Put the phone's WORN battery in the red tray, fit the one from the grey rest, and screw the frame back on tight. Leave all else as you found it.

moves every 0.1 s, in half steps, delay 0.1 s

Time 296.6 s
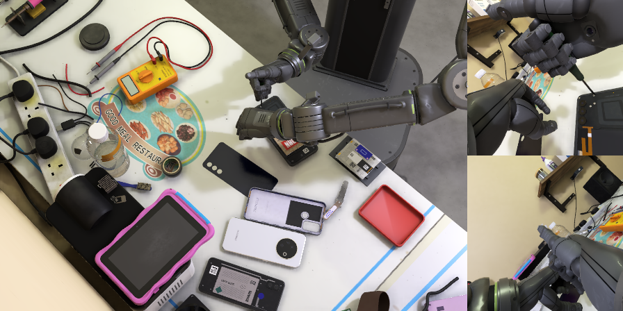C567 R509814411499492400401488502000t558578567i519536550m504535543r490535539l477532544e510816523 L502836406480598507592521468006t513474605i513447605m505463562r492466555l482467550e602781404

R518504506497450499500
R516504508497450499500
R517506510498450501500
R515506511498452501500
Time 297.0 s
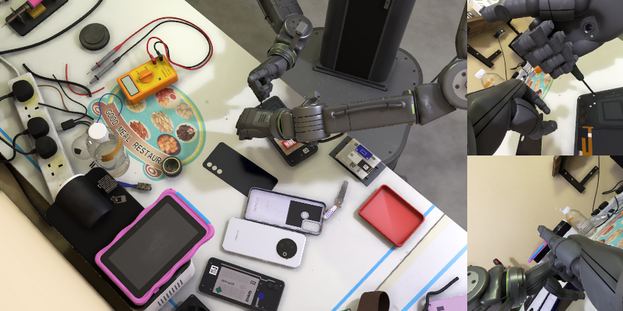C567 R513814412527492404404489474000t558578567i519536550m504535543r490535539l477532544e496811527 L502836407480598507592521468006t513474605i513447605m505463562r492466555l482467550e602781404

R515506511497452499500
R514504512497450499500
R512506512499450498500
R512506512499450498500
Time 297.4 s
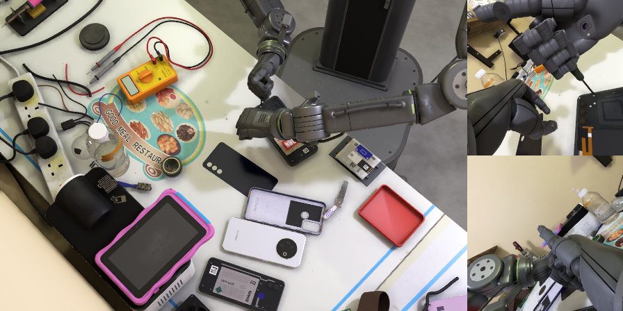C567 R516814414552492415415488449000t558578567i519536550m504535543r490535539l477531544e482805526 L502836407480598507592521468006t513474605i513447605m505463562r492466555l482467550e602781404

R512504514499450498500
R511504515497450499500
R509504516497450499500
R509504516497452499500
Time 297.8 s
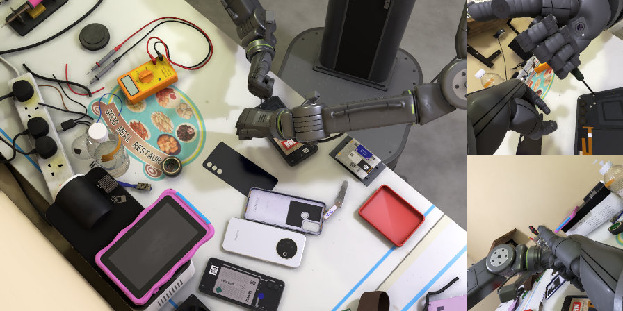C567 R519814416574491434433488427000t558578567i519536550m504535543r490535539l477531544e469796522 L502836407480598507592521468006t513474605i513447605m505463562r492466555l482467550e602781404

R507506517499452498500
R507506517499450498500
R503506518500450500500
R503506518500450500500
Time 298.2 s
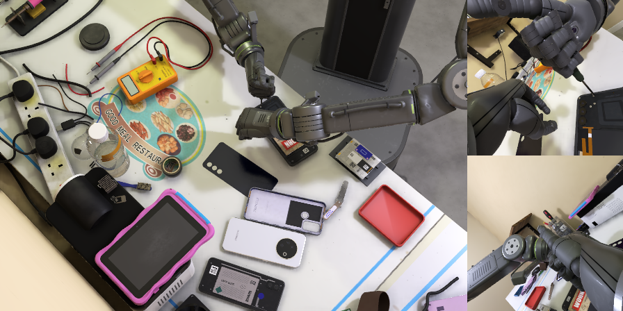C567 R521814420590491457456488411000t558578567i519536550m504535543r490535539l477531544e459787514 L502836407480598507592521468006t513474605i513447605m505463562r492466555l482467550e602781404

R501506519500450500500
R501506519499450498500
R500506520499450498500
R497506519500450500500
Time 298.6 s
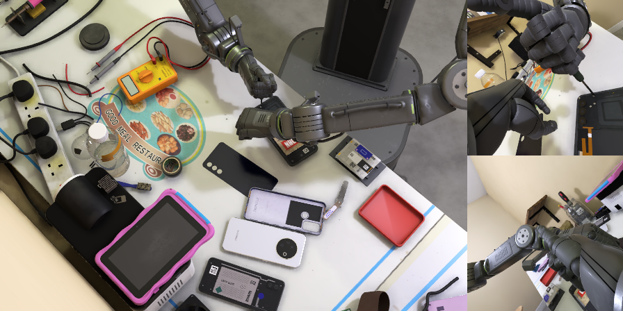C567 R522814424598491484483488402000t558578567i519536550m504535543r490535539l477531544e454781506 L502836407480598507592521468006t513474605i513447605m505463562r492466555l482467550e602781404

R497506519502450499500
R496506517502450499500
R496506517502450499500
R494506516500452500500
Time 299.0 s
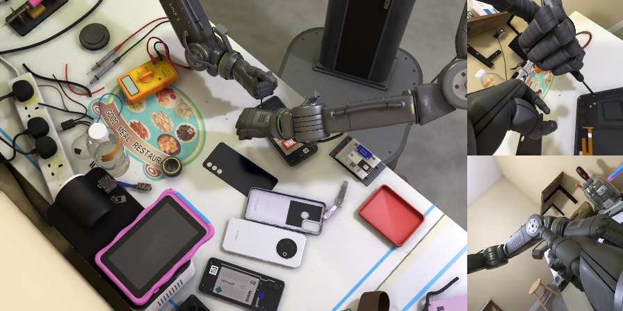C567 R521814427599491512511488401000t558578567i519536550m504535543r490535539l477531544e452778498 L502836407480598507592521468006t513474605i513447605m505463562r492466555l482467550e602781404

R494506516502456499500
R495506513501464497500
R495506509502476499500
hold
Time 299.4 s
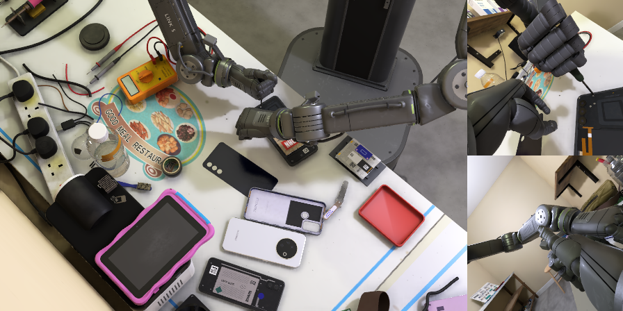C567 R520814430594492533532488406000t558578567i519536550m504535543r490535539l477532544e452777492 L502836406480598507592521468006t513474605i513447605m505463562r492466555l482467550e602781404

hold
hold
R501500502501500497500
R503496501
R503492501
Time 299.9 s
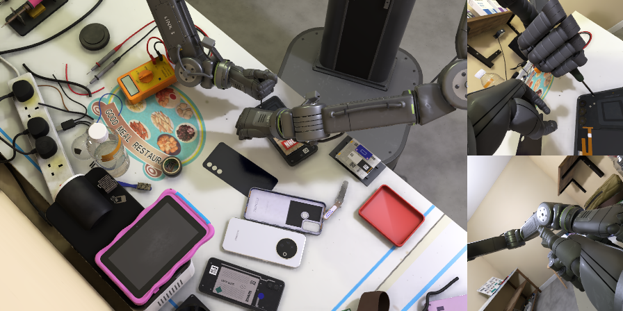C567 R520814430593492535534488407000t558578567i519536550m504535543r490535539l477532544e452777491 L502836406480598507592521468006t513474605i513447605m505463562r492466555l482467550e602781404

R503488501
hold
hold
hold
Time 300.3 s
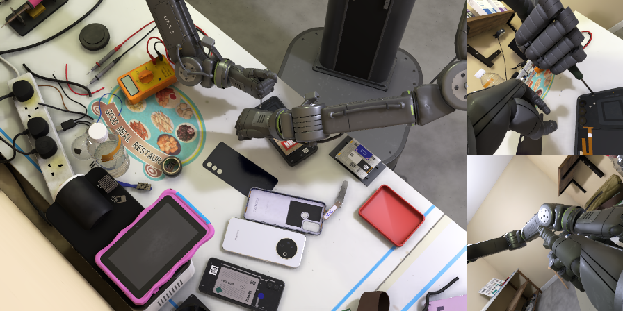C567 R520812430593491535534489407000t558578567i519536550m504535543r490535539l477531544e452776492 L502836406480598507592521468006t513474605i513447605m505463562r492466555l482467550e602781403

hold
R507496486500542500500
R510494472497586499500
R509494464499618498500
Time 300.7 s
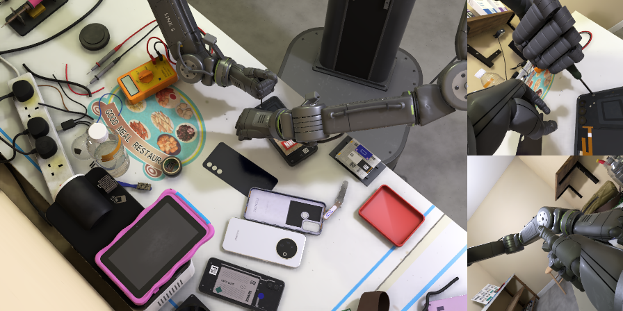C567 R521811427598490515514487402000t558578567i519536550m504535543r490535539l477531544e452777498 L502837406480598507592521468006t513474605i513447605m505463562r492466555l482467550e602781403

R503498462500626500500e541562617
R497502462504628500500e578594619
R490504461504628500500
R479506465506630500500
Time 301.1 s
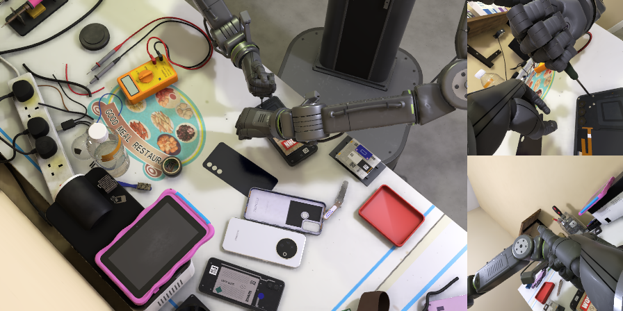C567 R520810417583489445444486418000t558578567i519536550m504535543r490535539l477531544e462791517 L502836406480598507592521468006t513474605i513447605m505463562r492466555l482467550e603781404

R468506470506632500500
R458508478506634500500e722618533
R456508484506634498500
R455508491504632498500
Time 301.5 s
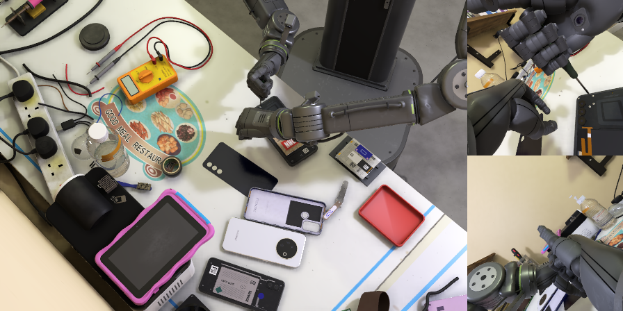C567 R512811411521489403403487480000t558578567i519536550m504535543r490535539l477531544e497812525 L502836407480598507592521468006t513474605i513447605m505463562r492466555l482467550e602781403

R460508497503624497500
R474506500501590497500
R490504502
hold
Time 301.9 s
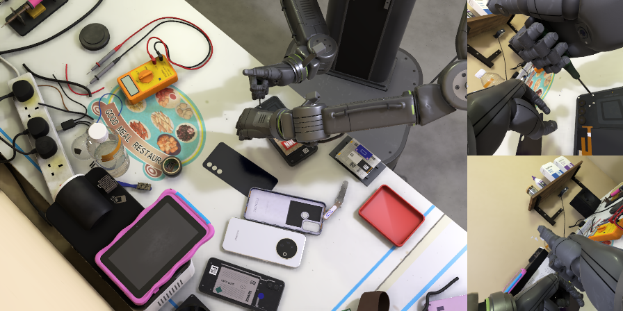C567 R505813411466490406407488535000t558578567i519536550m504535543r490535539l477531544e523818514 L502836406480598507592521468006t513474605i513447605m505463562r492466555l482467550e602781404

R499502503
R499504503500502500500
R501506502
hold
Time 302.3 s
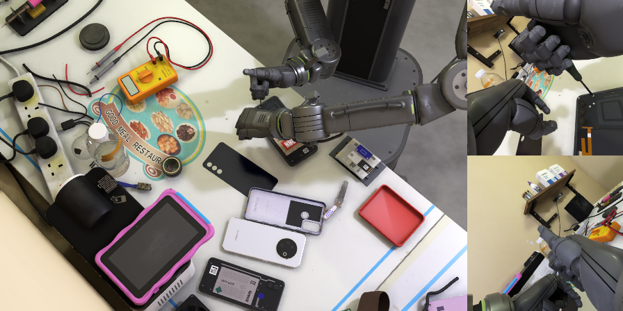C567 R504813411464490407408488537000t558578567i519536550m504535543r490535539l477531544e524818514 L502836406480598507592521468006t513474605i513447605m505463562r492466555l482467550e602781403

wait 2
R501498502
R501492502
hold
R501492502
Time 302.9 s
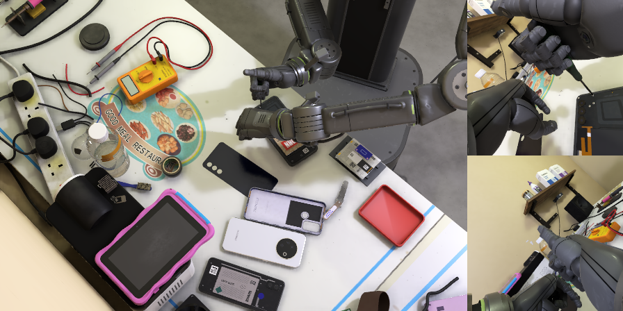C567 R504813411464491407408488537000t558578567i519536550m504535543r490535539l477531544e524818514 L502836406480598507592521468006t513474605i513447605m505463562r492466555l482467550e602781404

hold
hold
R501500502
R501502502
R501502502
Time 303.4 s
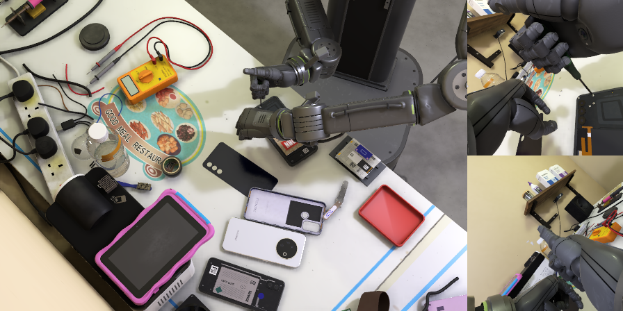C567 R504812411464491407408489537000t558578567i519536550m504535543r490535539l477531544e524818514 L502836406480598507592521468006t513474605i513447605m505463562r492466555l482467550e602781403

R501504502
R501504502
R501506502
hold
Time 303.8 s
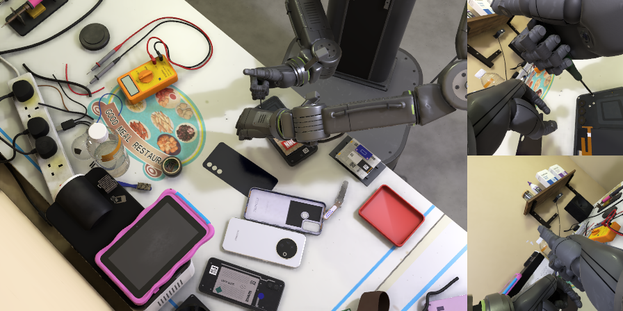C567 R504813411464490407408488537000t558578567i519536550m504535543r490535539l477531544e524818514 L502836406480598507592521468006t513474605i513447605m505463562r492466555l482467550e602781404

hold
hold
R501506502500500500500
R502508504500498500500
R504508505500490500500
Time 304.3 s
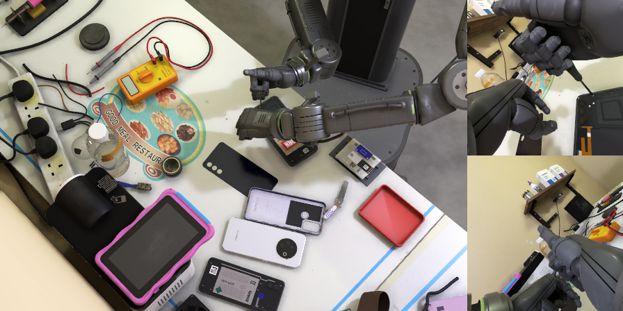C567 R504813411464491407408488537000t558578567i519536550m504535543r490535539l477532544e524818514 L502836406480598507592521468006t513474605i513447605m505463562r492466555l482467550e602781404

R508508503498480501500
R510508502497470499500
R512508504497462499500
R515506505497456499500e428490535
